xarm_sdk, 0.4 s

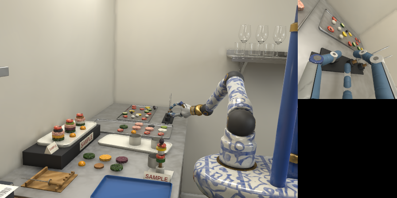R 391 -636 72, 88 -42 -23, -34 -88 32, 34, tips 0 -25 147, 21 13 147, -22 13 147. Base. Camera 247 1094 498, 17 -97 -20, -98 -18 4
arm.set_servo_cartesian([391.2, -636.3, 71.8, 125.3, -66.9, 31.3])
arm.set_gripper_position(201)
arm.move_thumb(0.0, -24.8, 146.8)
arm.move_index(21.2, 12.6, 146.9)
arm.move_middle(-21.7, 12.6, 146.5)
base.move(0.0, 0.0, 0.0)

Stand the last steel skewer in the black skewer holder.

arm.set_servo_cartesian([417.1, -536.3, 85.2, 143.5, -58.2, 18.9])
arm.set_gripper_position(203)
arm.move_thumb(0.0, -25.1, 146.8)
arm.move_index(21.5, 12.8, 147.0)
arm.move_middle(-21.2, 12.7, 146.8)
base.move(0.0, -0.2, 0.0)
